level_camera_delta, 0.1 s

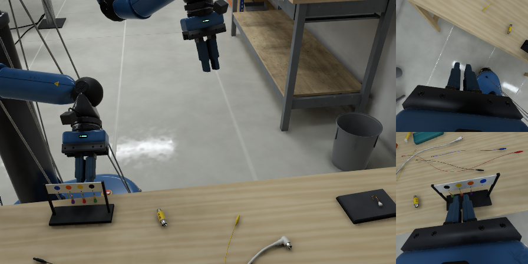R -259 581 605, 6 61 -79, -100 0 -7, 10. L 25 412 850, 19 94 -30, -92 5 -40, 13. Base. Camera 644, -1 59 81, 100 1 0

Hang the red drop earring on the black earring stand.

R498497525500500500500 L500500500500500500500 B500500500
